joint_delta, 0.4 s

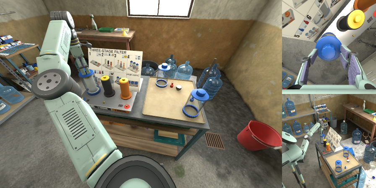R joints -43 105 77 37 91 110 70, 837 270 223, 0 0 -100, -91 -40 0, 66. Torso joints 585. Camera 237 -10 557, 70 -9 -70, -12 -99 0

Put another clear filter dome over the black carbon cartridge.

R504505504489497501061500
